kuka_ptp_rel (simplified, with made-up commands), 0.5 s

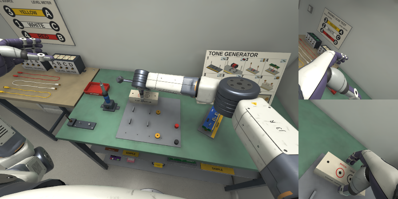R joints 79 -2 -98 72 44 -72 84, 607 119 917, 0 0 -100, 100 1 0, 72, tips 15 4 125, 24 90 125, 6 90 125, -10 40 67, -21 39 60. L joints 17 33 46 140 53 -94 77, 443 400 1247, 76 -56 -33, -61 -79 -6, 96, tips 15 12 123, 21 -106 124, 4 -106 125, -13 -107 122, -28 -104 102. Torso joints 739. Base. Camera 126 12 1446, 64 10 -76, 15 -99 0

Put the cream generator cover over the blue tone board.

R: PTP_REL {A1 -2.24, A2 -0.03, A3 1.73, A4 -0.70, A5 -2.36, A6 -0.37, A7 -1.06}
R: GRIP(66.0)
R: SET_thumb({thumb_x -0.1, thumb_y 3.3, thumb_z 0.0})
R: SET_index({index_x -0.7, index_y -5.2, index_z 0.0})
R: SET_middle({middle_x 0.0, middle_y -4.7, middle_z -0.1})
L: PTP_REL {A1 -0.18, A2 -0.20, A3 0.05, A4 0.03, A5 -0.07, A6 0.13, A7 -0.16}
SET_torso({t1 1.0})
